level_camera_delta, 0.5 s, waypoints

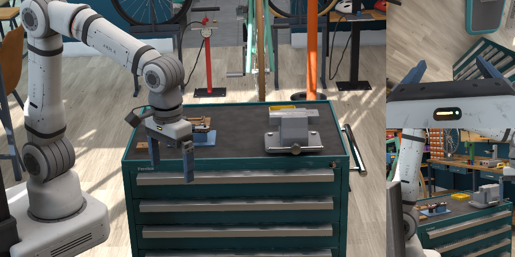R -89 654 1296, 0 100 0, -65 0 76, 110. Base. Camera 856, -2 40 92, 100 6 0

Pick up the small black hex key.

R504559505500498499500 B500500500
